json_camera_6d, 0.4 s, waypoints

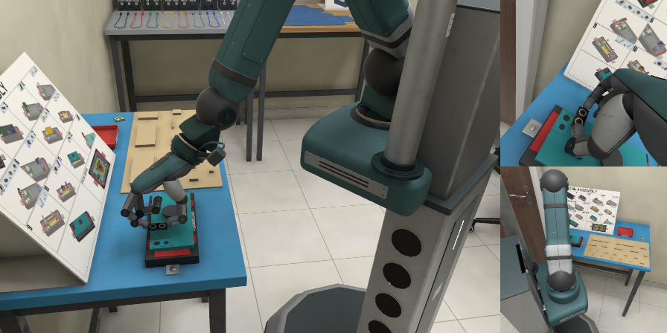R -163 109 749, 1 96 27, -99 4 -12, 17, tips 17 24 107, 17 67 108, 6 44 69. Base. Camera 542, 3 -85 -53
{"arm": {"position": [-0.163, 0.109, 0.749], "rotation": [0.126, 0.267, -0.955, -0.992, 0.042, -0.119], "gripper": 0.017, "thumb": [0.017, 0.024, 0.107], "index": [0.017, 0.067, 0.108], "middle": [0.006, 0.044, 0.069]}, "base": [0.000, 0.000, 0.000]}

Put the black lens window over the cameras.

{"arm": {"position": [-0.161, 0.114, 0.750], "rotation": [0.120, 0.268, -0.956, -0.993, 0.043, -0.112], "gripper": 0.014, "thumb": [0.017, 0.025, 0.106], "index": [0.017, 0.064, 0.108], "middle": [0.006, 0.044, 0.068]}, "base": [0.000, 0.000, 0.000]}
